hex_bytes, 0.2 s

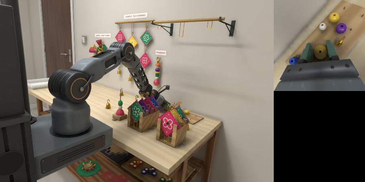R 224 377 1079, 83 56 6, 6 3 -100, 41. Base. Camera 410, 1 25 97, 100 -5 0

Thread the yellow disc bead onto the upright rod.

91081E6D0800800800AC0800800800
